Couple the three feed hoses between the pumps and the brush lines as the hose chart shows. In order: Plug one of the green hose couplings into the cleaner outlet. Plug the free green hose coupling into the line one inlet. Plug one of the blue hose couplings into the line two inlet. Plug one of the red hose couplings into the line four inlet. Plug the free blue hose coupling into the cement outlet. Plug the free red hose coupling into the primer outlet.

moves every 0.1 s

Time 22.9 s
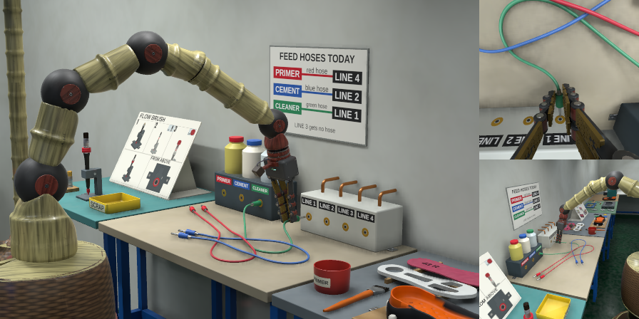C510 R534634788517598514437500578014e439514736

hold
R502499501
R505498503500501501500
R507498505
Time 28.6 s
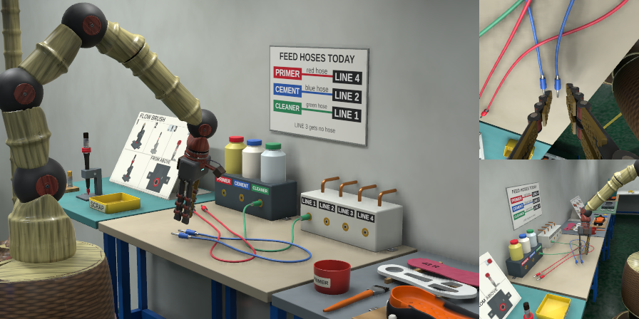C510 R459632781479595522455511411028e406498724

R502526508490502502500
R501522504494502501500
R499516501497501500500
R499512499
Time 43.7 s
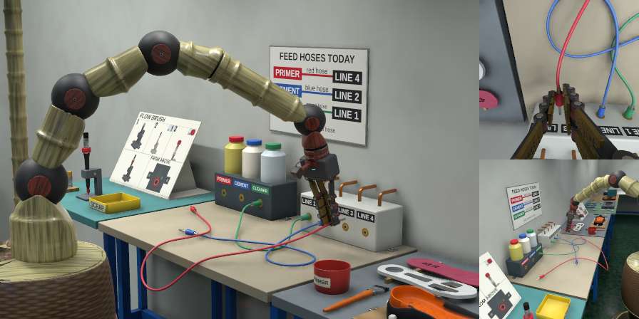C510 R561626746520597515434502575014e450514719

R529517483500507506500
R520518496500504502500
R513515504
R506508505
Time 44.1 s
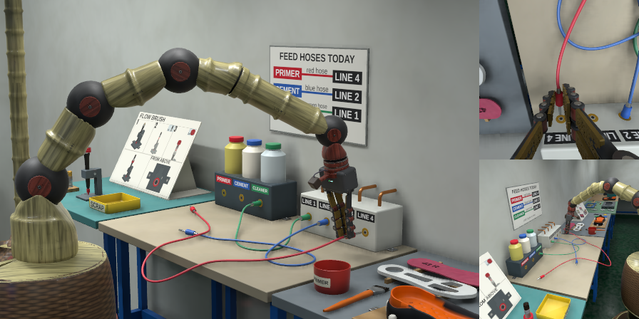C510 R569634745517598514437500578014e461524719

R501502502
hold
hold
hold
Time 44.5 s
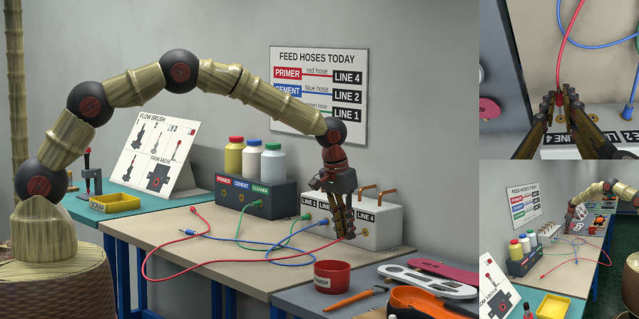C510 R569634745517598514437500578014e461525719

hold
hold
hold
R502497502
R505497505
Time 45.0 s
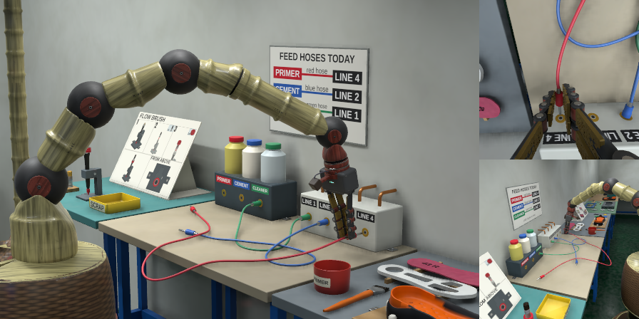C510 R570634746517598514437500578014e461525719

R507497506
R507498506
R508498506500500500500
R509498507
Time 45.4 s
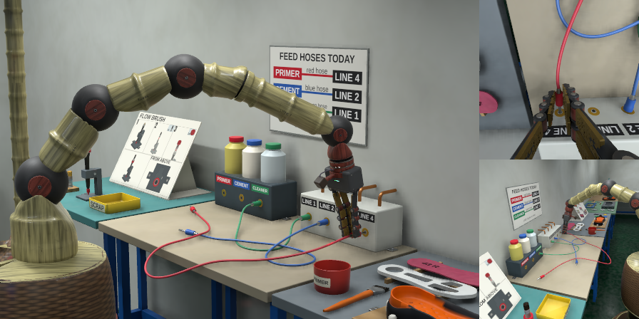C510 R573634748517598513437500578014e464528721

R510498508
R511498509
R512498510
R512498510
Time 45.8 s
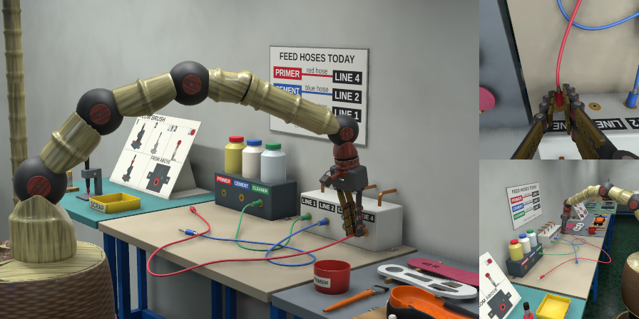C510 R576634750515598513437499578014e468533723

R511498509
hold
R500497501
R497497498
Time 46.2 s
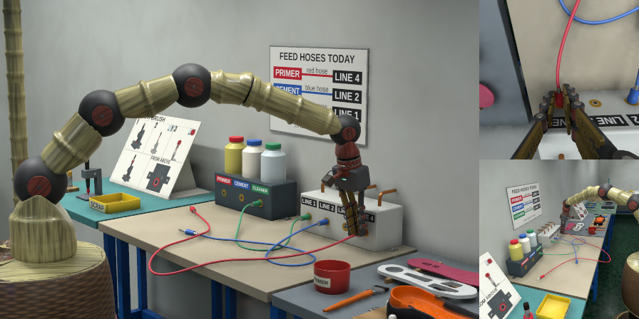C510 R578634752516598513437500578014e469534723

hold
R497497498
hold
hold
R497497499500500500514
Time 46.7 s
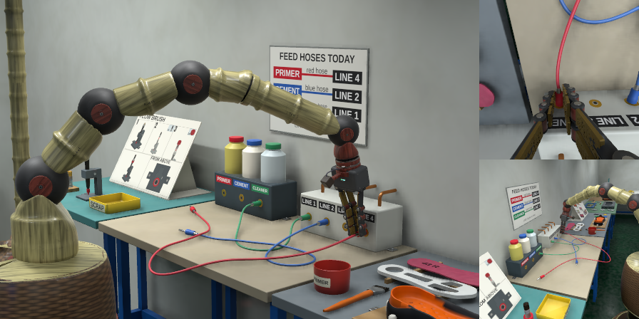C510 R577634752517598514437500578014e467532723

hold
hold
hold
hold
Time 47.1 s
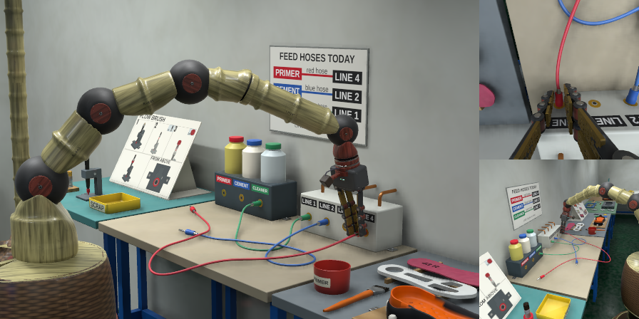C510 R577634752517598513437500578020e467531723

hold
hold
hold
R496493496
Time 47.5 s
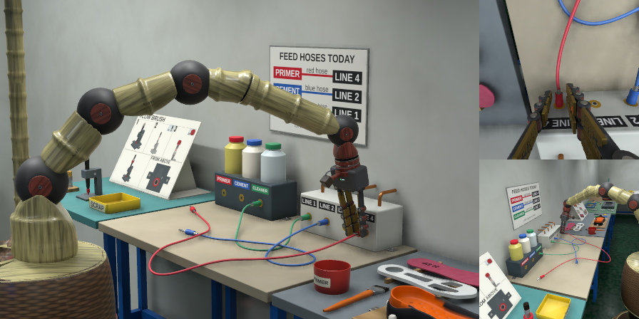C510 R577634752517598513437500578028e467532723

R490484492
R479475492499496498500
R464471496498489495500
R452475504496482492500
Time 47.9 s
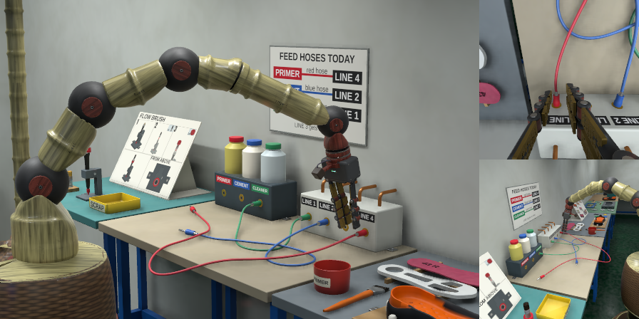C510 R569626749519597514432503573028e458521721

R445485513495476489500
R442494519495472489500
R442497521495471490500
R443497521496470491500
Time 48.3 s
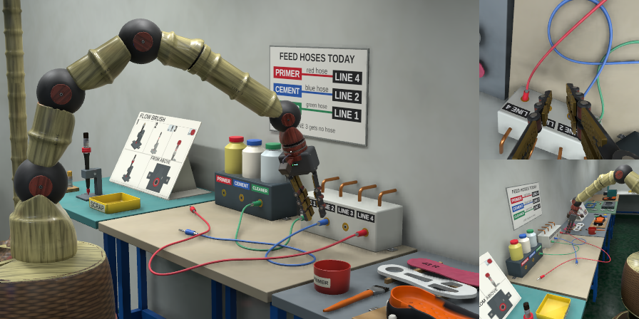C510 R545622756530594517412521543028e436506721

R443498521497469492500
R442499520498469494500
R442500521499469495500
R442501522499468497500
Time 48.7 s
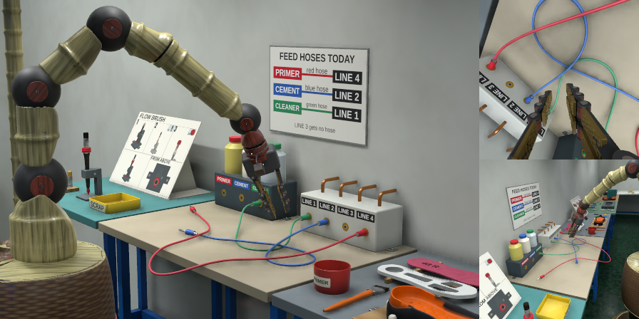C510 R521622765531591527405532500028e418499719

R442502522500468498500
R442502522500467500500
R441503522501467502500
R442504523501466503500
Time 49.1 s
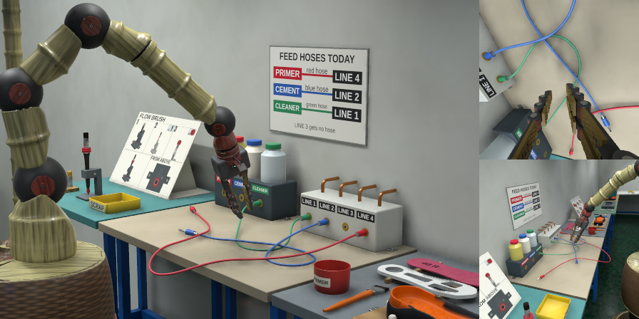C510 R497624774518591538416534458028e407498717

R442505523501466505500
R445505522501467506500
R450505519501470506500
R457505516501474506500
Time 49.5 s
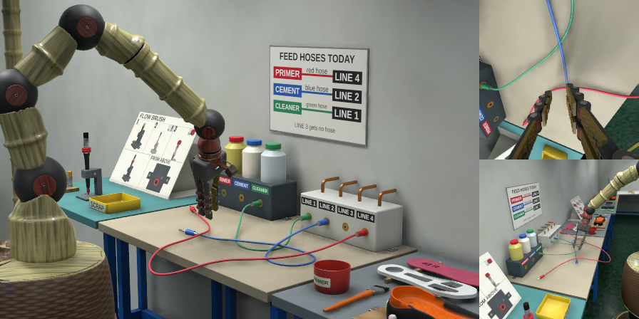C510 R474627782494591541442530424028e404499718

R464504513501479506500
R475502509501485505500
hold
R497498500500498502500
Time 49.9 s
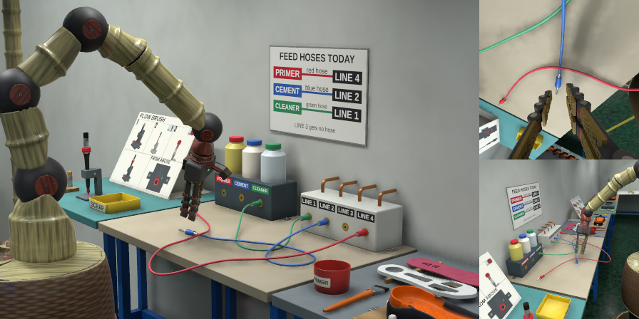C510 R463629786480590539458528414028e406500721

R500497499
hold
R500502502497502500500
R501509506492506501500
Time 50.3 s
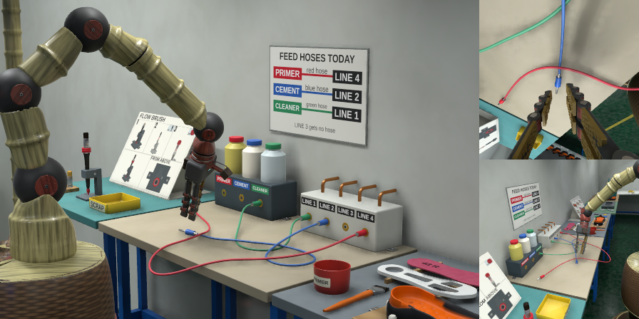C510 R463629786479591537457526413028e407500721

R501515510486509503500
R502520512482511504500
R501521511484510503500
R500520506490507502500
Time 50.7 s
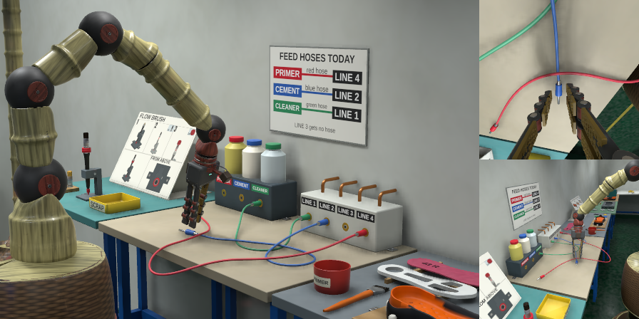C510 R464638791479596519445504417028e414503731

R499517502495504501500
R499515499
R499511499500500500472
hold
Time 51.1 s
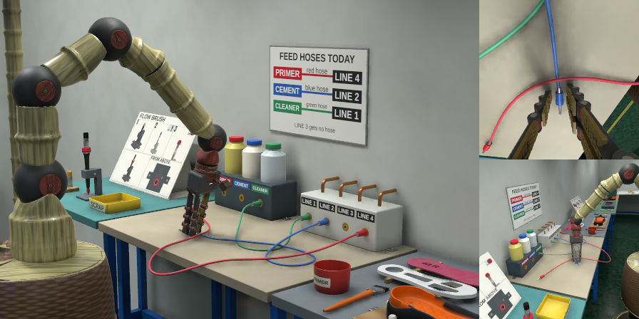C510 R464644792478596515442499418028e417506735

hold
hold
hold
hold
